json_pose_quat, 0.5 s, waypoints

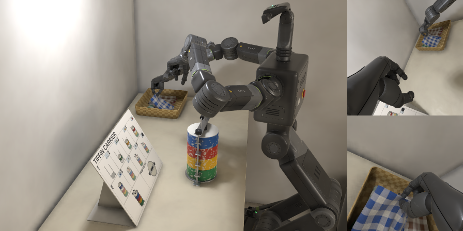R 720 -162 107, 14 0 -99, 99 -2 14, 0, tips 16 41 122, 19 56 124, 6 45 63, -10 43 56, -22 42 51. L 388 220 382, 8 -4 -100, -87 48 -9, 18, tips 15 -24 124, 15 -70 125, 7 -44 74, -10 -40 66, -22 -39 60. Base. Camera -270 1584 954, 40 -80 -44, -89 -45 0
{"right": {"position": [0.720, -0.162, 0.107], "rotation": [0.049, 0.711, 0.700, 0.048], "gripper": 0.000, "thumb": [0.016, 0.041, 0.122], "index": [0.019, 0.056, 0.124], "middle": [0.006, 0.045, 0.063], "ring": [-0.010, 0.043, 0.056], "little": [-0.022, 0.042, 0.051]}, "left": {"position": [0.388, 0.220, 0.382], "rotation": [0.023, -0.510, 0.859, -0.039], "gripper": 0.018, "thumb": [0.015, -0.024, 0.124], "index": [0.015, -0.070, 0.125], "middle": [0.007, -0.044, 0.074], "ring": [-0.010, -0.040, 0.066], "little": [-0.022, -0.039, 0.060]}, "base": [0.000, 0.000, 0.000]}

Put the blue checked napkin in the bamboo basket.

{"right": {"position": [0.741, -0.157, 0.080], "rotation": [0.055, 0.746, 0.662, 0.030], "thumb": [0.017, 0.056, 0.116], "index": [0.020, 0.039, 0.117], "little": [-0.021, 0.041, 0.051]}, "left": {"position": [0.388, 0.220, 0.381], "gripper": 0.017, "middle": [0.006, -0.044, 0.074], "little": [-0.021, -0.039, 0.060]}}
